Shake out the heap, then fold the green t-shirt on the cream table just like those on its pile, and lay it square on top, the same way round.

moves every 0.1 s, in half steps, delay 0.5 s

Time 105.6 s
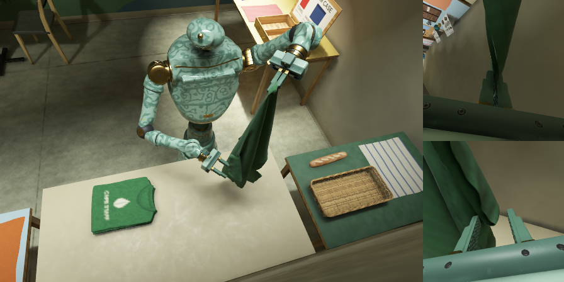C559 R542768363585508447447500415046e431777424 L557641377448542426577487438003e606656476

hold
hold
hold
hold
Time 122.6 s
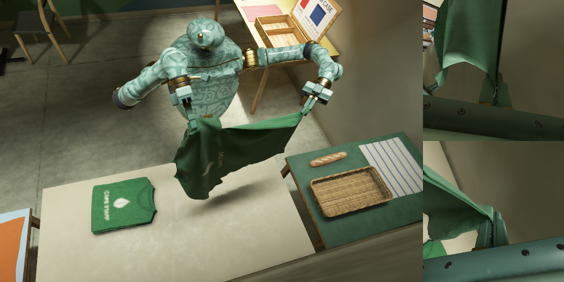C559 R498665359535557426508419441003e429686402 L608691396447538424578487439003e642697505

hold
hold
hold
hold
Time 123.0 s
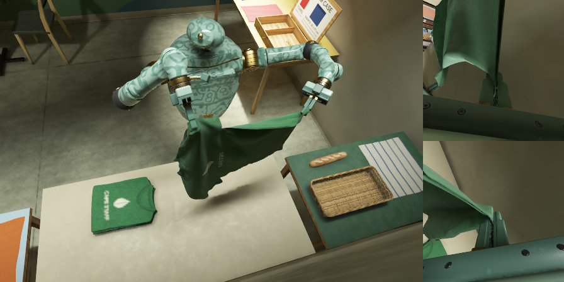C559 R498665359535557426508419441003e429686402 L608691396447538424578487439003e642697505

hold
hold
hold
hold
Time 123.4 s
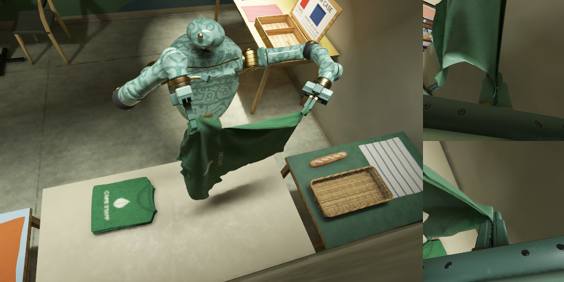C559 R498665359535557426508419441003e429686402 L608691396447538424578487439003e642697505

hold
hold
hold
hold
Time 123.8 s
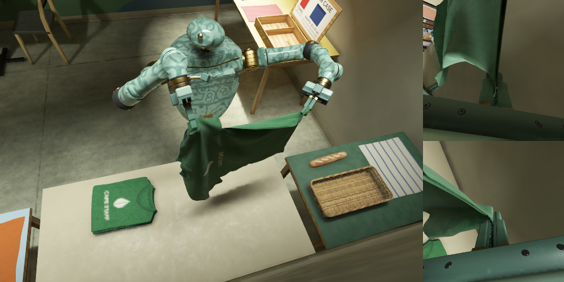C559 R498665359535557426508419441003e429686402 L608691396447538424578487439003e642697505

hold
hold
hold
hold
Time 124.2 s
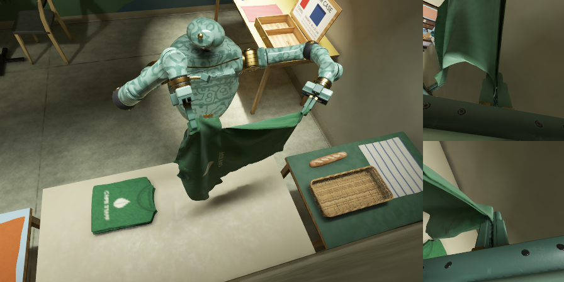C559 R498665359535557426508419441003e429686402 L608691396447538424578487439003e642697505

hold
hold
hold
hold
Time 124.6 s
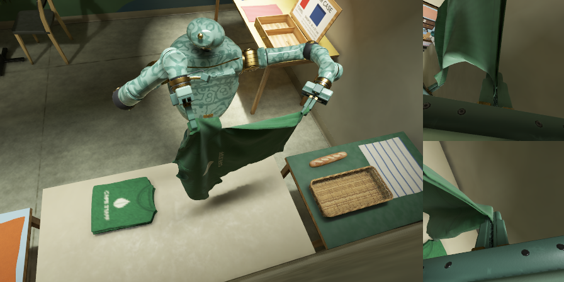C559 R498665359535557426508419441003e429686402 L608691396447538424578487439003e642697505

hold
hold
hold
hold
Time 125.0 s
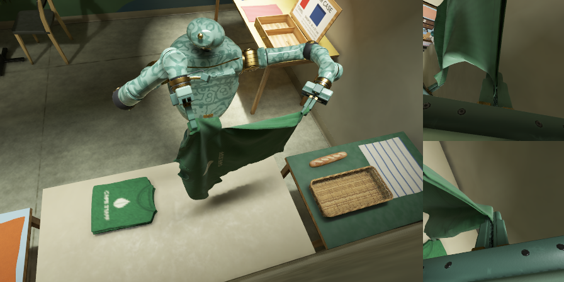C559 R498665359535557426508419441003e429686402 L608691396447538424578487439003e642697505

hold
hold
hold
hold
hold
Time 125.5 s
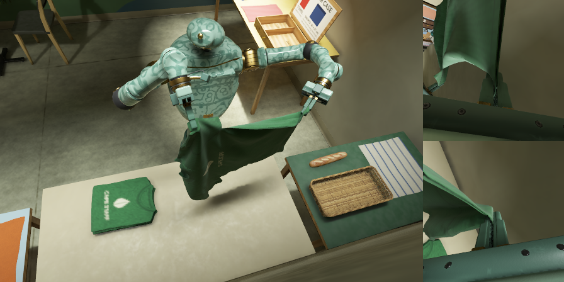C559 R498665359535557426508419441003e429686402 L608691396447538424578487439003e642697505

hold
R498498501502500499500 L496510500498498501500
R498496501502502496500 L489524497497498499500
R498494501503504493500 L480550493496498498500
R499494503504508491500 L473572490493498497500
R499494503504510488500 L465588488492498498500
R499494503504510488500 L462594488492498498500
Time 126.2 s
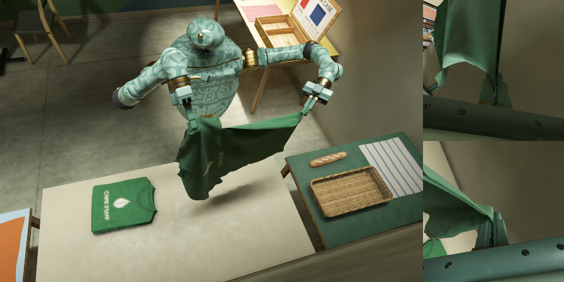C559 R498665359535557426508419441003e429686402 L608691396447538424578487439003e642697505

R498492501504508488500 L461598486493498497500
R498492501504508488500 L461598486492498495500
R499492503504508488500 L462592488491498496500
R499494503504508488500 L468582489492498498500
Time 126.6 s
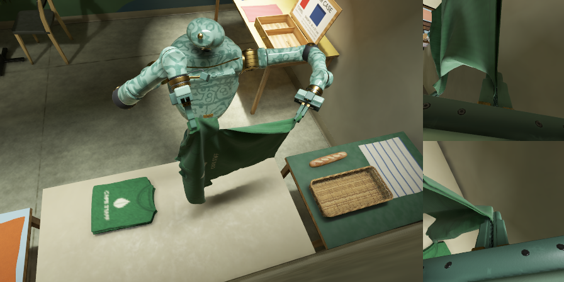C559 R498664359535558426501421439003e428685402 L603703394449536422579484441003e643701506

R501494502504506491500 L477560493
R500496500502504496500 L485538495499498498500e501502486
L492516498499498498500e500502493
L498506501e500500500
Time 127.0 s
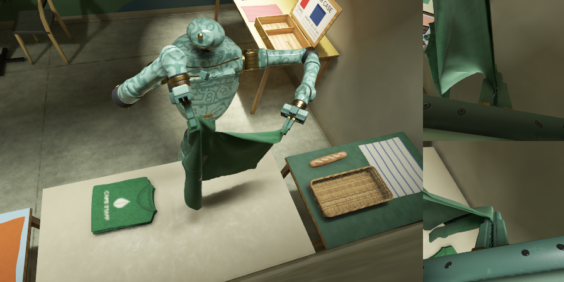C559 R498663359535558426491424436003e428684403 L595724391451533419580478443003e643706505

Le499500498
R499498503
hold
hold
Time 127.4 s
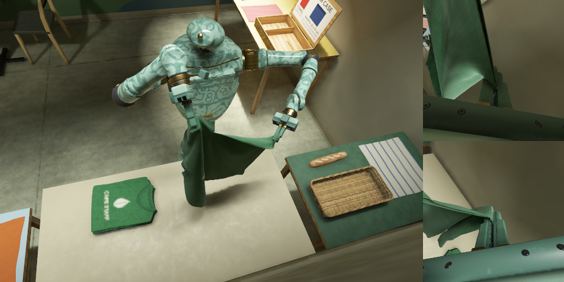C559 R498662359535558426484426435003e429683403 L591735389452531418580476445003e644707501

hold
hold
hold
hold
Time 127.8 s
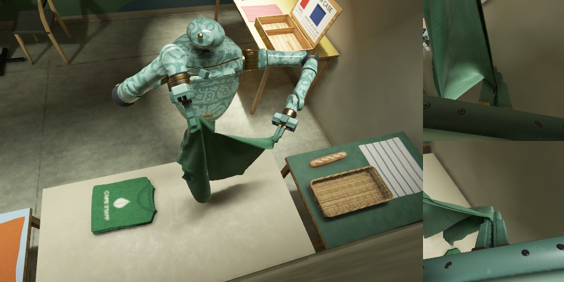C559 R498662359535558426485426435003e429683403 L591735389453530417580476445003e644707501

hold
hold
hold
hold
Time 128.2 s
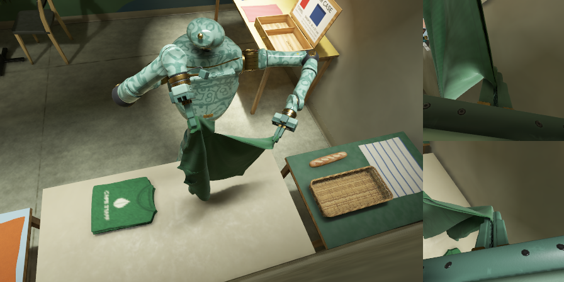C559 R498662359535558426485426435003e429683403 L591735389453530417580476445003e644707501

hold
hold
hold
hold
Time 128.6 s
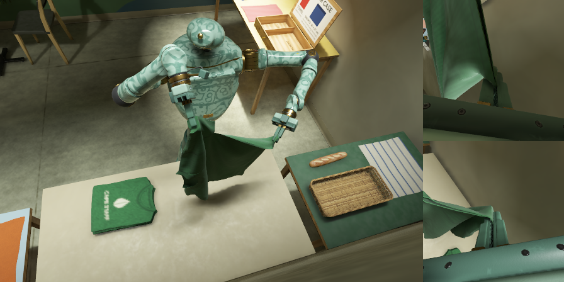C559 R498662359535558426485426435003e429683403 L591735389453530417580476445003e644707501

hold
hold
hold
hold
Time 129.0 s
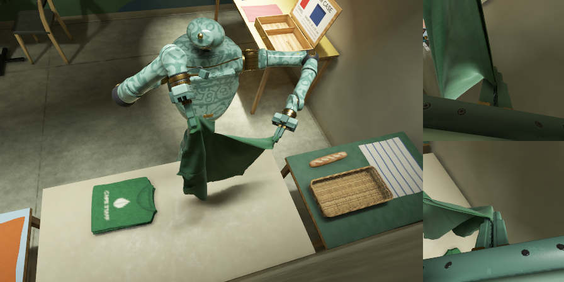C559 R498662359535558426485426435003e429683403 L591735389453530417580476445003e644707501

hold
hold
hold
hold
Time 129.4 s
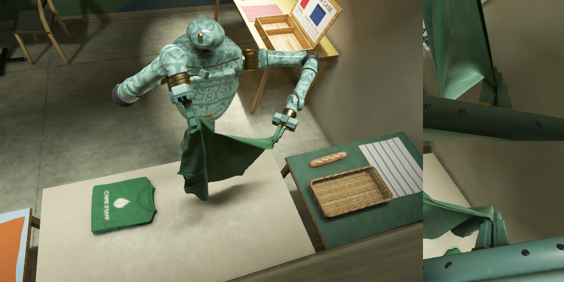C559 R498662359535558426485426435003e429683403 L591735389453530417580476445003e644707501

hold
hold
hold
hold
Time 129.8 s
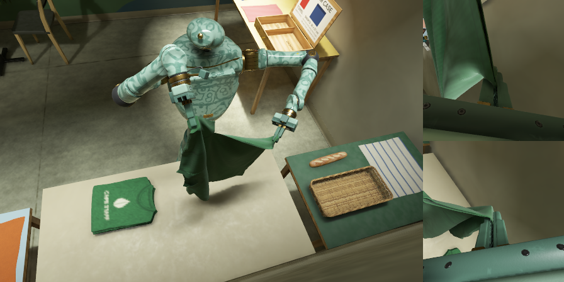C559 R498662359535558426485426435003e429683403 L591735389453530417580476445003e644707501

hold
hold
hold
hold
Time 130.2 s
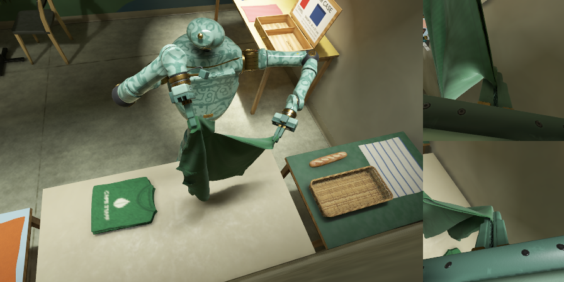C559 R498662359535558426485426435003e429683403 L591735389453530417580476445003e644707501

hold
hold
hold
hold
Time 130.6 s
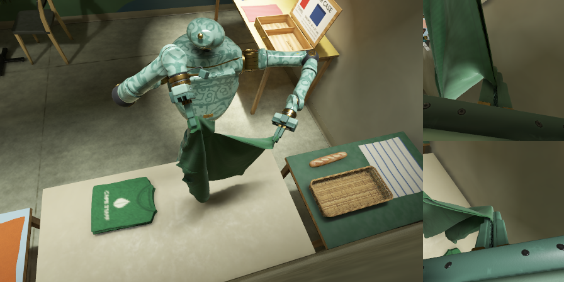C559 R498662359535558426485426435003e429683403 L591735389453530417580476445003e644707501

hold
hold
hold
hold
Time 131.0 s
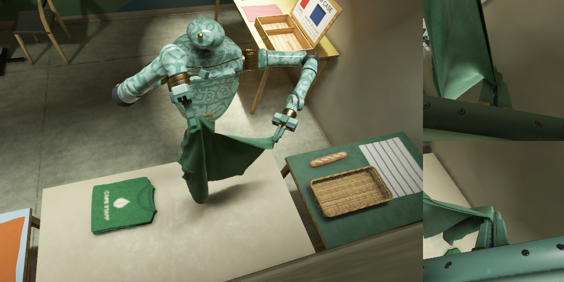C559 R498662359535558426485426435003e429683403 L591735389453530417580476445003e644707501

hold
hold
L505492501
R498498501 L514484503
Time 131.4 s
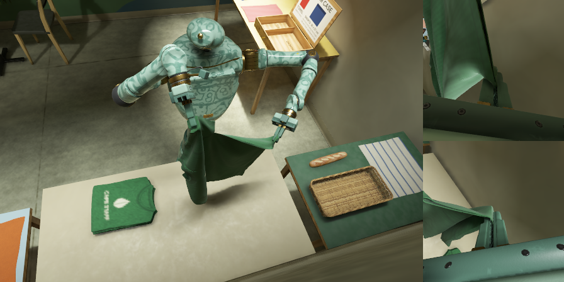C559 R498662359535558426485426435003e429683403 L591735389453530417580476445003e644707501

R497498502 L528470509502502499500
R495500503 L540456513503504501500
R495500503499502498500 L550444517503504501500
R495498503 L555436518503504501500
R494498501 L557432517503504501500
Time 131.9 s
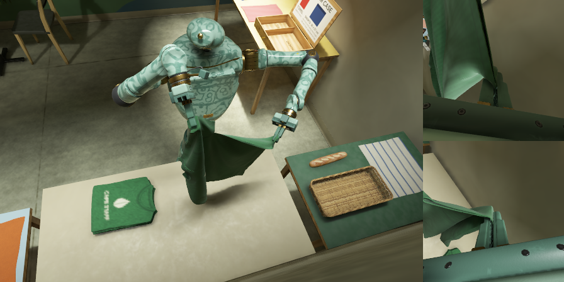C559 R498662359535558426485426435003e429683403 L591735389453531417580476445003e644707501

R492498502 L559432516503504501500
R491500501 L560434518503502501500
L559436516503502501500
R494498501 L553440515503504501500
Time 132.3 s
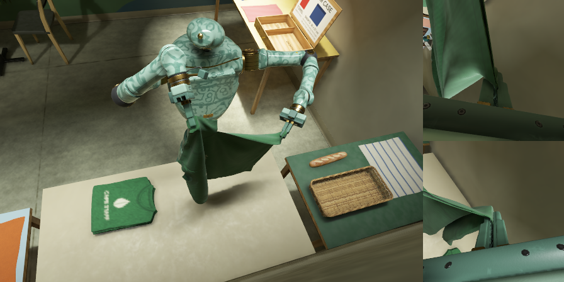C559 R497662359535557426484426435003e428684403 L599727391451532419579477443003e644710506

R495498503 L545448513503504501500
L532464511
L520478507502500499500
R496498500 L509490504
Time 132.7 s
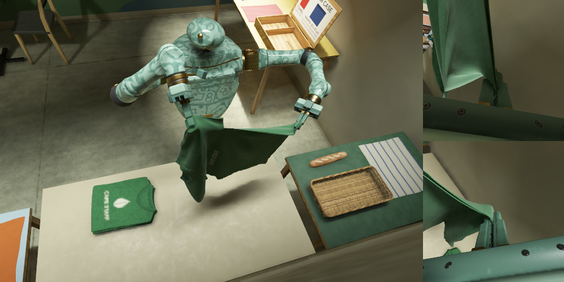C559 R496662359535557426484426435003e427684404 L611713395448533421578479441003e644710509

hold
hold
hold
hold
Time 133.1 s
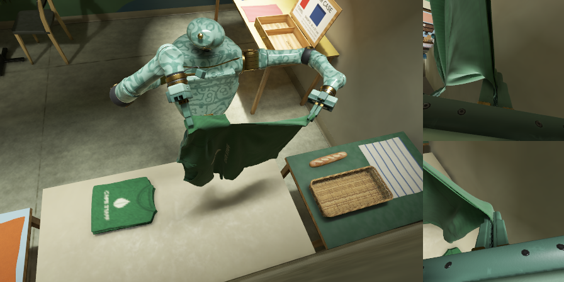C559 R496663359535557426484426435003e426684404 L621702398446534423576481438003e644708508

hold
hold
hold
hold
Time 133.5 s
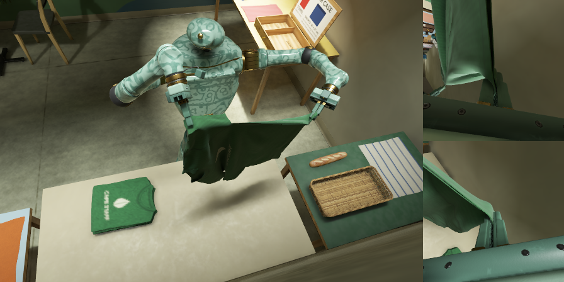C559 R495663359535557426484426435003e426684404 L622701398446534423576481438003e644707508

hold
hold
hold
hold
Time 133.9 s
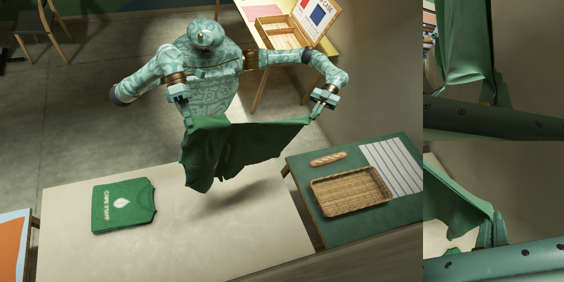C559 R495663359535557426484426435003e426684404 L622701399446534423576481438003e644707508

hold
hold
hold
hold
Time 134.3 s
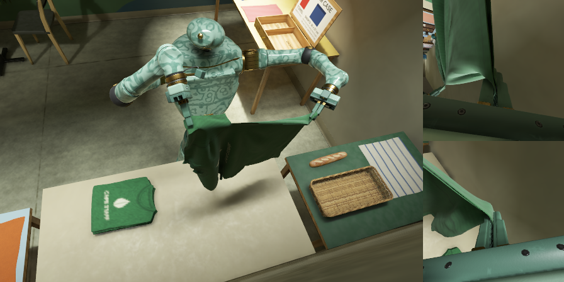C559 R495663359535557426484426435003e426684404 L622701399446534423576481438003e644707508

hold
hold
hold
hold
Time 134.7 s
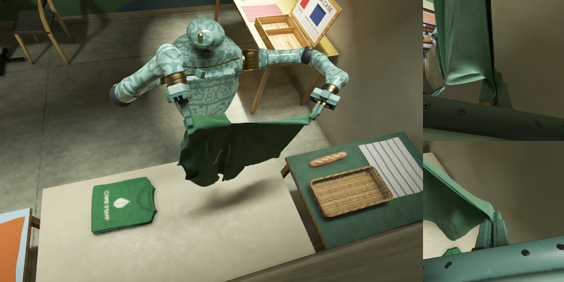C559 R495663359535557426484426435003e426684404 L622701398446534423576481438003e644707508

hold
hold
hold
hold
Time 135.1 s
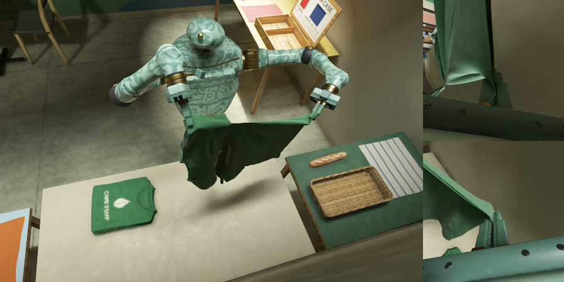C559 R495663359535557426484426435003e426684404 L622701398446534423576481438003e644707508

hold
hold
hold
hold
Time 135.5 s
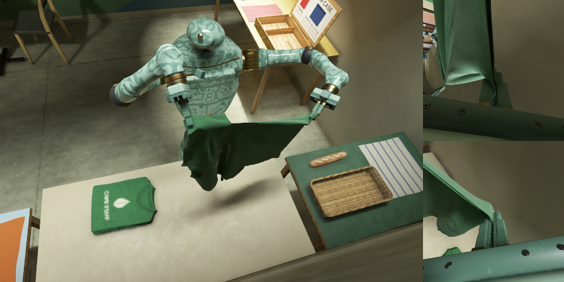C559 R495663359535557426484426435003e426684404 L622701399446534423576481438003e644707508

hold
hold
hold
hold
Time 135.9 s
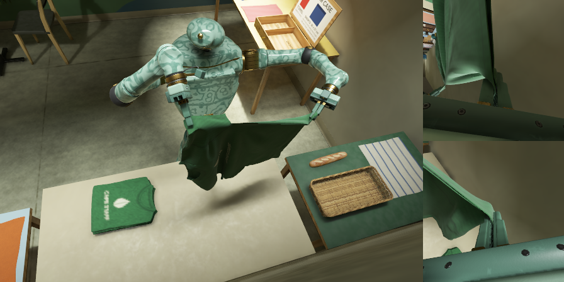C559 R495663359535557426484426435003e426684404 L622701398446534423576481438003e644707508

hold
hold
hold
hold
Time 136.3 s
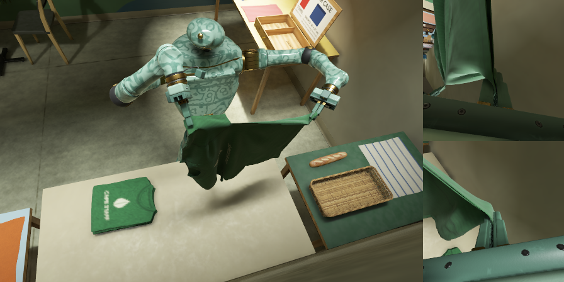C559 R495663359535557426484426435003e426684404 L622701398446534423576481438003e644707508

hold
hold
hold
hold
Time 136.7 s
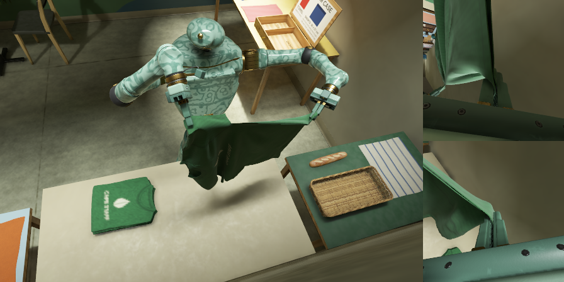C559 R495663359535557426484426435003e426684404 L622701398446534423576481438003e644707508

hold
hold
hold
hold
